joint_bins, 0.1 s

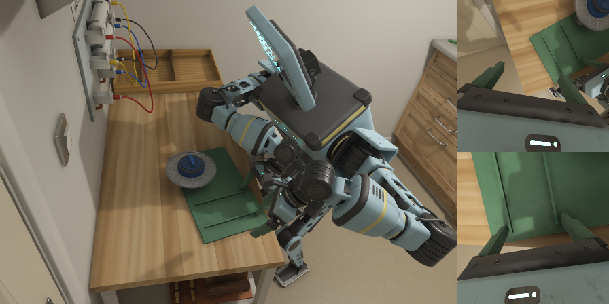R joints 134 -11 -93 107 -106 100 125, 384 114 827, 46 -6 -89, -13 -99 0, 109. L joints 150 71 -87 117 -71 79 0, 488 279 982, 32 -38 -87, -76 -65 0, 110. Torso joints 261. Base. Camera 905 688 1701, -43 -61 -66, -86 51 9

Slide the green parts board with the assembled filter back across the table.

128 128 128 128 128 128 128 254 128 128 128 128 128 128 128 255 128 128 128 128
